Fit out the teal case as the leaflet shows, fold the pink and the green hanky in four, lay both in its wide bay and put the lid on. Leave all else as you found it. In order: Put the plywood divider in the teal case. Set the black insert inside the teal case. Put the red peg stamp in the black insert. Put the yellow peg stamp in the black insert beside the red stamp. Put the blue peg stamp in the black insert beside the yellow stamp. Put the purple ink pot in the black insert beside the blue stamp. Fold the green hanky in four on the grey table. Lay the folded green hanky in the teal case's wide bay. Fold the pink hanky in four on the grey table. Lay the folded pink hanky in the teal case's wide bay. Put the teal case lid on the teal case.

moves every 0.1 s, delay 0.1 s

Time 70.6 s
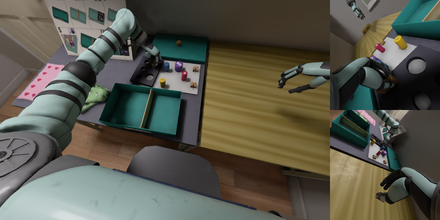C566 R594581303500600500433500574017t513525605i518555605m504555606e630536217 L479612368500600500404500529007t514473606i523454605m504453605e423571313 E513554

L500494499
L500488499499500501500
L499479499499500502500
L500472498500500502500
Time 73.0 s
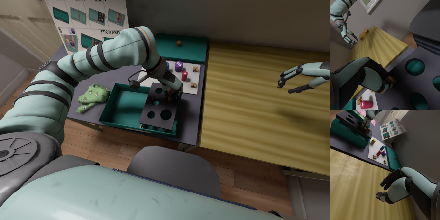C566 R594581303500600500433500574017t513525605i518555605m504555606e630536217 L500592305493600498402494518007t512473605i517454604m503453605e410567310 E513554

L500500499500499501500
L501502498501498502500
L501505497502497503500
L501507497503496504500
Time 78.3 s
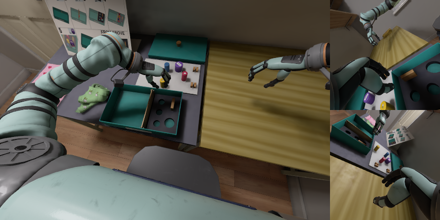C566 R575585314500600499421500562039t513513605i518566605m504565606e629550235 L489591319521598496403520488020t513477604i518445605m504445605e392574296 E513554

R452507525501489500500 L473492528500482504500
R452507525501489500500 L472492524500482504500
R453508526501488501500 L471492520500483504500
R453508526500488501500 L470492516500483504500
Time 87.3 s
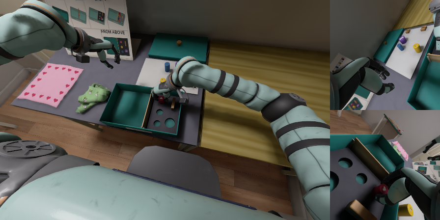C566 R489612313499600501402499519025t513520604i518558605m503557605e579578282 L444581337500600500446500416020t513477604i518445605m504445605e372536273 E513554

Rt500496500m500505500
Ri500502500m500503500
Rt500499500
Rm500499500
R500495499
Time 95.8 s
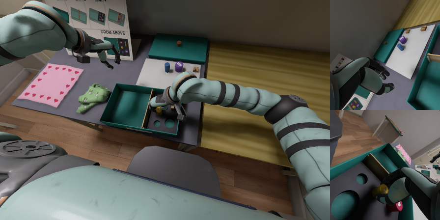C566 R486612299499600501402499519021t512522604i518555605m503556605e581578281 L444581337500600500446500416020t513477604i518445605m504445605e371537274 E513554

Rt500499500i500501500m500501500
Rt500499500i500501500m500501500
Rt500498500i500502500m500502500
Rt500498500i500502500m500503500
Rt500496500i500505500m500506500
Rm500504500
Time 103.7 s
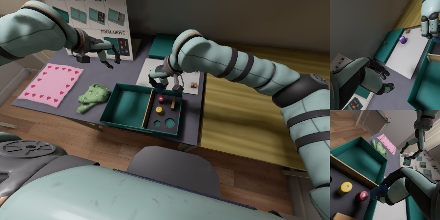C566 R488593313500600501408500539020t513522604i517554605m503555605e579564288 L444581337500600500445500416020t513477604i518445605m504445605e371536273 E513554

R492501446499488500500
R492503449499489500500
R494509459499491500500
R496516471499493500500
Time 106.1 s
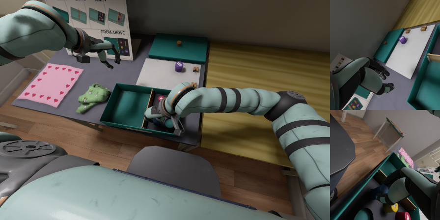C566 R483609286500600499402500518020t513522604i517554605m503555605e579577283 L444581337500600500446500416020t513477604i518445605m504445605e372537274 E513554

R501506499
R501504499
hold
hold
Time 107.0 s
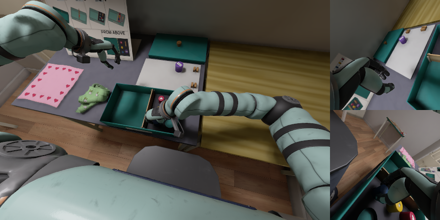C566 R483612286500600499402500518023t512520605i517556605m503556605e579580281 L444581337500600500446500416020t513477604i518445605m504445605e372537274 E513554

Rt500498500i500502500m500502500
Rt500495500i500505500m500505500
Rt500496500i500505500
Rt500498500
hold
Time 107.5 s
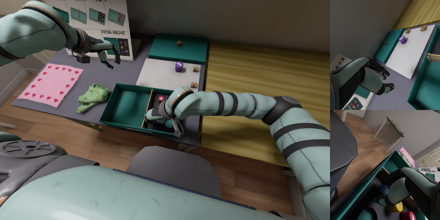C566 R483612286500600499402500518032t512516605i518561605m503561605e579580281 L444581337500600500446500416020t513477604i518445605m504445605e372537274 E513554

R500498499
R500494499
R501488499
R502479501500501500500
R502472504500503500500
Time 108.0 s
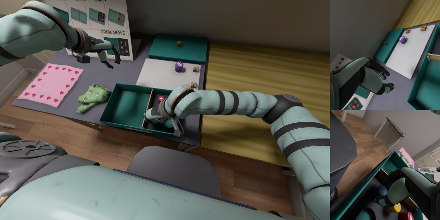C566 R483610286500600499402500519033t512516605i518562605m503562605e579578282 L444581337500600500446500416020t513477604i518445605m504445605e372537274 E513554

R504471511500506500500
R508474518500510500500
R511482525500514500500
R512491530500517500500
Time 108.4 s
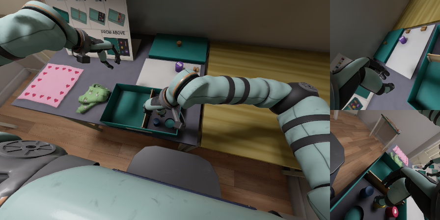C566 R485598291500600499404500528033t512516605i518562605m503562605e580569286 L444581337500600500446500416020t513477604i518445605m504445605e372537274 E513554

R512496532500517500500e506498499
R512498532501517500500e505501498
R512499531501518500500
R512498531501518500500
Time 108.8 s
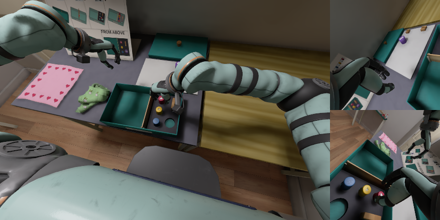C566 R490596305499600498414500551033t512516605i518562605m503562605e583566286 L444581337500600500446500416020t513477604i518445605m504445605e371537273 E513554

R513498531501517500500
R513498532501517500500
R513499532501518500500
R512499532501518500500
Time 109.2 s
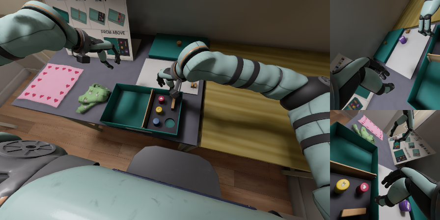C566 R495596320499600499431500572033t512516605i518562605m503562605e584564286 L444581337500600500446500416020t513477604i518445605m504445605e371537274 E513554

R512499531500517499500
R512498531500517499500
R512498531501518500500
R512498531501518500500
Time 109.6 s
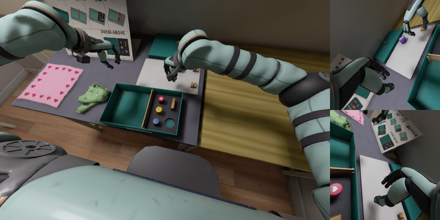C566 R501596334500600499453501588033t512516605i518562605m503562605e581562287 L444581337500600500446500416020t513477604i518445605m504445605e371537273 E513554

R512499531501517500500
R512499531501517500500
R512499532501517499500
R512500531501517499500
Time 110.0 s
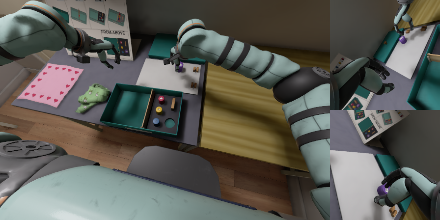C566 R506596349499600499478501598033t512516605i518562605m503562605e577560289 L444581337500600500446500416020t513477604i518445605m504445605e371537273 E513554

R511504529501516500500
R510508526501514500500
R507510517501510500500
R504509509501506500500
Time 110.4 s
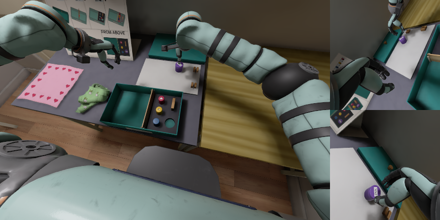C566 R511599362500600499502501600033t512516605i518562605m503562605e569559291 L444581337500600500446500416020t513477604i518445605m504445605e372536273 E513554

R502505503
hold
hold
hold
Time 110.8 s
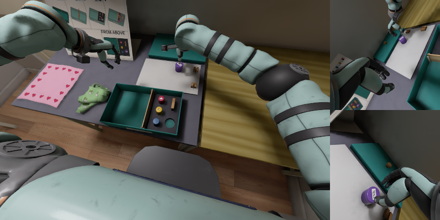C566 R512602365500600500508500600033t512516605i518562605m503562605e567560292 L444581337500600500446500416020t513477604i518445605m504445605e372536273 E513554

hold
R501498499
R501499499t500496500i500505500m501505500
R501500499500501500500t500490500i500511500m501511500
R500502498
R500504498i500506500
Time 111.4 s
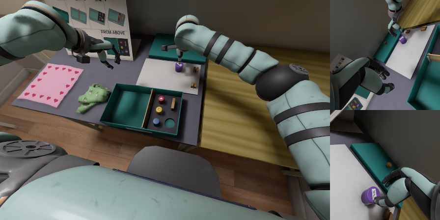C566 R512602365500600500508500600041t512513605i518567605m504566605e566560292 L444581337500600500446500416020t513477604i518445605m504445605e371536273 E513554

R501505498
R501505499
R501506499
R501507498
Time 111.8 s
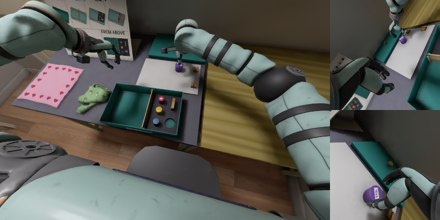C566 R512605365500600500508500600053t512506605i518572605m504572605e566562291 L444581337500600500446500416020t513477604i518445605m504445605e372536273 E513554

R501509498
R501512499
R501512499
R500509499
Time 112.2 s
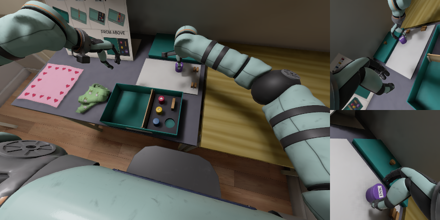C566 R512610365500600500509500600054t512506605i518572605m504572605e566564291 L444581337500600500446500416020t513477604i518445605m504445605e372536273 E513554

R500505499
R501501498
hold
hold
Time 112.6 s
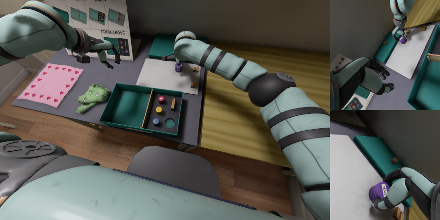C566 R512613365500600500508500600054t512506605i518572605m504572605e565566290 L444581337500600500446500416020t513477604i518445605m504445605e372536273 E513554

hold
hold
hold
R500497498
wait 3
Rt500505500i500495500m500495500
hold
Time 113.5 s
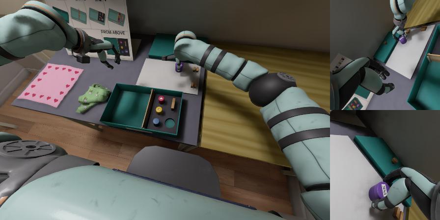C566 R512613365500600500508500600054t512506605i518572605m504572605e565566290 L444581337500600500446500416020t513477604i518445605m504445605e372536273 E513554

Ri500495500m500495500
Rt500504500i500495500m500495500
Rt500504500i500495500m500495500
Rt500504500i500495500m500495500
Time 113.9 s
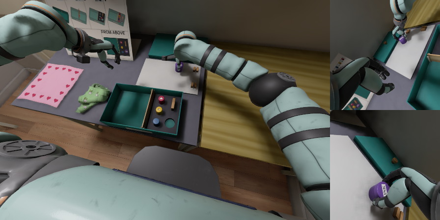C566 R512613365500600500508500600043t512511605i518567605m504567605e565566290 L444581337500600500446500416020t513477604i518445605m504445605e372536273 E513554

Rt500504500i500495500m500495500
Ri500498500m500499500
Rt501513498i500493499m500497499
Rt502522495i500488497m500494498
R501496499t502524494i500486497m500493498
R501491499t502525493i499484496m500490497
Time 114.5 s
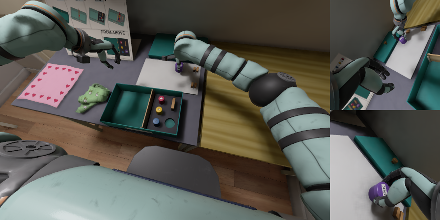C566 R512613365500600500508500600036t513514605i518562605m504563605e565566290 L444581337500600500446500416020t513477604i518445605m504445605e372536273 E513554

R501482498t502524494
R500472498
R500467495
R499468489
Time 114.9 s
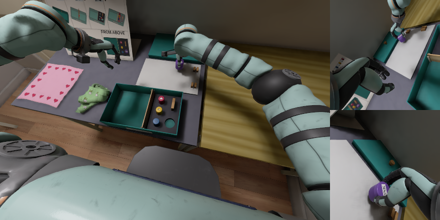C566 R512606365500600500508500600035t513515605i518562605m503563605e566563291 L444581337500600500446500416020t513477604i518445605m504445605e371536273 E513554

R497474477e511489501
R495483463500499500500
R493491453
R491496448
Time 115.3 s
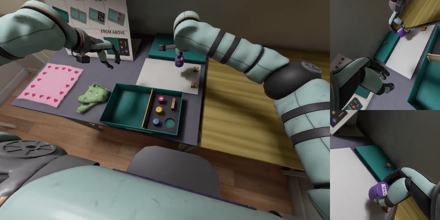C566 R510595355500600500508500600035t513515605i517562605m503563605e572558291 L444581337500600500445500416020t513477604i518445605m504445605e372536273 E513554

R490498445
R491499444499499500500
R491499445
R491499445
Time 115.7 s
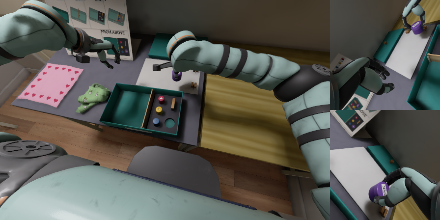C566 R506594333500600501507499600035t513515605i517562605m503563605e577559290 L444581337500600500446500416020t513477604i518445605m504445605e371536273 E513554

R490499444
R490499444499499500500
R490499445t501524494
R491501447
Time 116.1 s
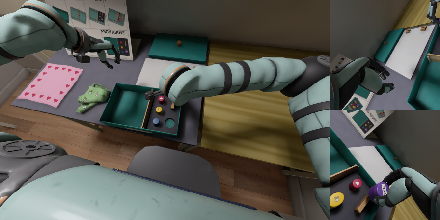C566 R501595309499600501506499600035t513515605i517562605m503563605e575553291 L444581337500600500446500416020t513477604i518445605m504445605e371536273 E513554

R492506453e476483506
R494513464e479496504
R497519476499499499500e485509502
R499523488
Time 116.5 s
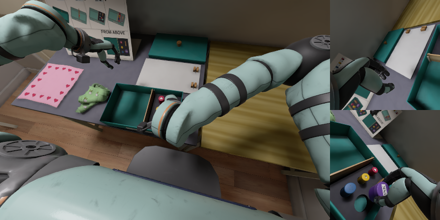C566 R498598290499600501505499600035t513515605i517562605m503563605e565546294 L444581337500600500446500416020t513477604i518445605m504445605e372537274 E513554

R500522496499500500500
R501516498
R501508498
hold
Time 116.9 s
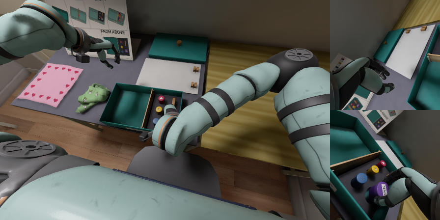C566 R497607287500600500505500600035t513515605i517562605m503563605e563553293 L444581337500600500446500416020t513477604i518445605m504445605e372536273 E513554

hold
hold
R501500499
R500502499
